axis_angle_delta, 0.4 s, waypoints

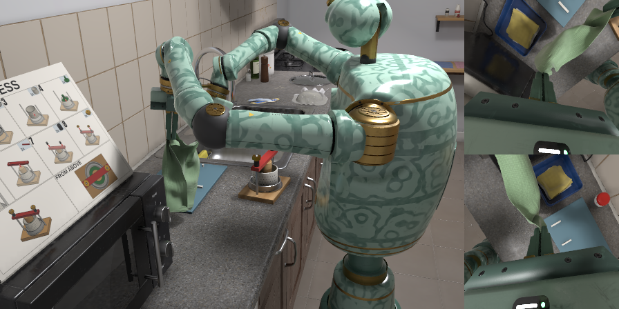R 491 -81 259, 30 34 -89, 90 -41 15, 2. L 528 78 318, 12 3 -99, -93 -33 -13, 2. Base. Camera 128 1126 726, 20 -90 -39, -98 -21 -4

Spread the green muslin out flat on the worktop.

right position: 0.0 -1.3 0.6; rotation: -1.00 0.04 0.03 9.7; gripper: 0.0
left position: 0.8 -0.6 -2.2; rotation: 0.09 -0.29 -0.95 14.2; gripper: 0.0
base: 0.0 0.0 0.0
